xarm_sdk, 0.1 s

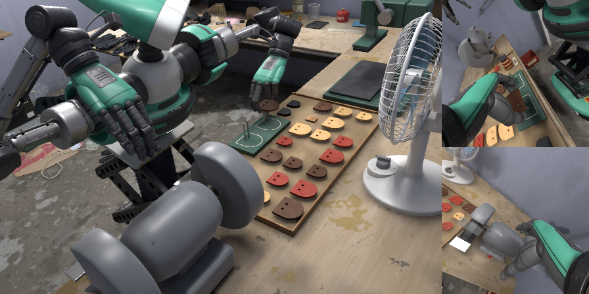R 421 -347 290, -1 0 -100, 100 0 -1, 96, tips 15 -12 123, 21 106 124, 4 106 125, -13 107 122, -28 104 102. L 362 157 97, -1 -2 -100, 0 100 -2, 54, tips 15 -11 124, 23 -80 125, 6 -81 125, -10 -43 56, -22 -42 51. Base. Camera 919 -663 637, -56 61 -57, 78 62 -11
right.set_servo_cartesian([420.7, -347.3, 289.6, -179.6, 0.0, 90.1])
right.set_gripper_position(850)
right.move_thumb(15.0, -12.0, 123.1)
right.move_index(21.1, 105.6, 124.2)
right.move_middle(3.9, 106.3, 125.3)
right.move_ring(-12.5, 106.7, 121.6)
right.move_little(-28.1, 104.4, 102.2)
left.set_servo_cartesian([361.8, 157.3, 97.4, -179.1, -0.4, 179.9])
left.set_gripper_position(479)
left.move_thumb(15.3, -11.4, 124.2)
left.move_index(23.4, -80.1, 125.3)
left.move_middle(6.2, -80.8, 125.1)
left.move_ring(-10.5, -42.6, 55.7)
left.move_little(-22.0, -41.5, 50.7)
base.move(0.0, 0.0, 0.0)

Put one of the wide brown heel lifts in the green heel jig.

right.set_servo_cartesian([420.7, -347.1, 289.8, -179.6, 0.0, 90.1])
left.set_servo_cartesian([361.5, 157.1, 76.8, -179.1, -0.5, 179.9])
left.set_gripper_position(346)
left.move_thumb(16.2, -26.8, 122.4)
left.move_index(22.7, -72.2, 124.5)
left.move_middle(6.1, -72.8, 123.5)
left.move_ring(-10.7, -42.8, 55.4)
left.move_little(-21.6, -41.5, 50.7)
